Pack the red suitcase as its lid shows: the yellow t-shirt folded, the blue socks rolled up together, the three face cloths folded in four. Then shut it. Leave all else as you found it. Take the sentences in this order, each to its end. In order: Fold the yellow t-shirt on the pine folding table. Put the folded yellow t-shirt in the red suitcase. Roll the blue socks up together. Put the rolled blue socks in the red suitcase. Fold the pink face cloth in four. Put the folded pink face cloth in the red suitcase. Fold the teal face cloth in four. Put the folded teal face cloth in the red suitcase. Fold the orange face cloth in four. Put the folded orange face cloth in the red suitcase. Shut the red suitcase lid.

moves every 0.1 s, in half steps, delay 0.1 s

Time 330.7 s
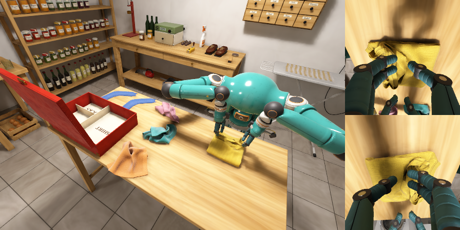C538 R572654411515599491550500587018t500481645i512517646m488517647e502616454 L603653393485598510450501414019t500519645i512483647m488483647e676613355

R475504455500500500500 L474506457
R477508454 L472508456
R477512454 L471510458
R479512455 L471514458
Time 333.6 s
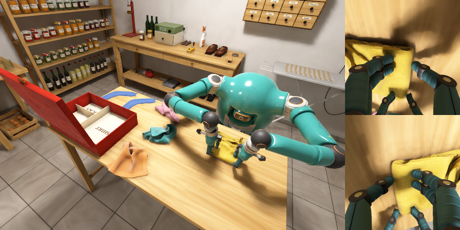C538 R564669393525596509549479585031t500475646i512524646m488524647e506628446 L590667377495596526451520415032t500525646i512476647m488476647e667625355

R499504497 L500504500
R499510497 L500510500
R499514497 L500512500
R498512499 L499510497501500498500
R498506499 L499506497
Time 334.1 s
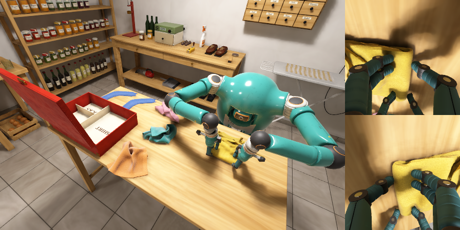C538 R564670392526596509549479585031t500475646i512524646m488524647e507629446 L590669377495596526451520415032t500525646i512476647m488476647e667625355

L500504500
hold
hold
hold
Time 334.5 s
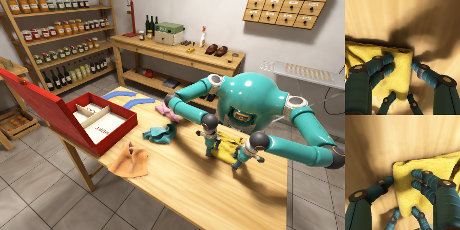C538 R563671392526596509549479585031t500475646i512524646m488524647e507630446 L590669377495596527451521415032t500525646i512476647m488476647e666626355

R500502500
R500504500 L500502500
R502504501i500500501 L500504500
R502506501 L499506502
R502506501 L499506502
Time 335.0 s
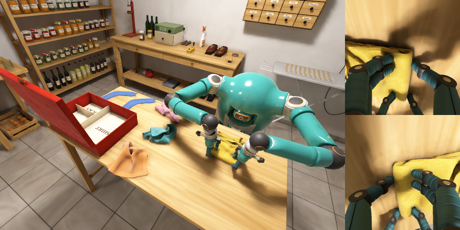C538 R564672392525596509549479585032t500475646i512524647m488524647e506630446 L590670377495596527451521415032t500525646i512476647m488476647e666626355

R500506500
L500504500
R502506501t500499500
hold
R502506501500498500500i500500499
hold
